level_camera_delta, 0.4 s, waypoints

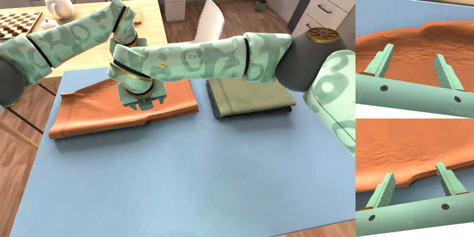R -91 395 334, -4 93 38, 97 -6 25, 70. L -155 401 519, -4 94 35, 100 3 3, 70. Base. Head 0 55. Camera 473, 0 82 57, 100 0 0

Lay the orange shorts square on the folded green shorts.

R469517493501510505500 L499506501500485496500 B500500500
